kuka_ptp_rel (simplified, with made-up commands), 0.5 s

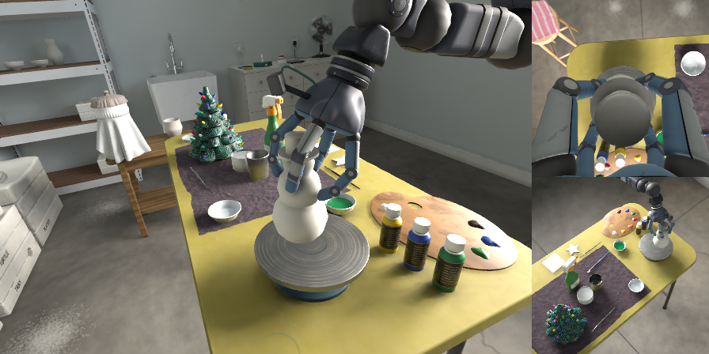R joints 4 -17 127 -1 -83 136, 312 -21 948, 46 -3 -89, -67 -66 -33, 60, tips 0 -35 146, 37 0 146, 0 40 146, -38 0 146. Torso joints 599. Camera 487 323 1153, -29 -84 -45, -93 37 -8

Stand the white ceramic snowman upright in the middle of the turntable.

PTP_REL {A1 1.23, A2 -4.24, A3 -2.09, A4 -0.06, A5 6.36, A6 -0.14}
GRIP(44.5)
SET_index({index_x -0.1, index_y 1.2, index_z 0.7})
SET_middle({middle_x -1.1, middle_y 0.3, middle_z -0.1})
SET_ring({ring_x -0.9, ring_y -0.9, ring_z -0.1})
